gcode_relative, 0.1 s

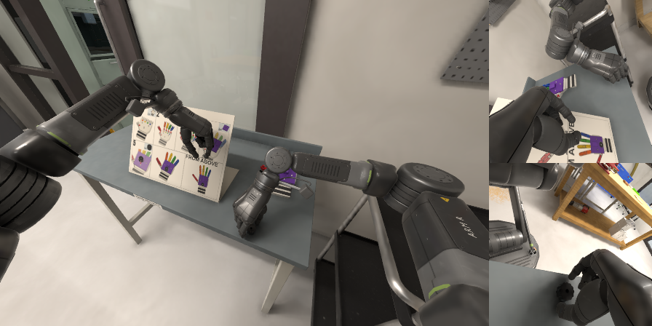R 388 -115 17, 0 0 -100, -50 87 0, 26, tips 15 18 125, 15 75 125, 6 43 74, -10 40 66, -22 39 60. L 560 2 182, 0 0 -100, 23 97 0, 5, tips 15 -32 125, 16 -62 126, 6 -44 74, -10 -40 66, -21 -40 60. Base. Head -14 32. Camera 143 -22 471, 76 -20 -62, -24 -97 3

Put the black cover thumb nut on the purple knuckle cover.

T1 G91 G1 X0.0 Y0.0 Z0.0 A0.0 B0.0 C0.0 S24.9
T1 M100 (thumb) -0.1 1.3 0.0
T1 M100 (index) 0.0 -1.0 0.0
T2 G91 G1 X0.0 Y0.0 Z0.0 A0.0 B0.0 C0.0 S5.8
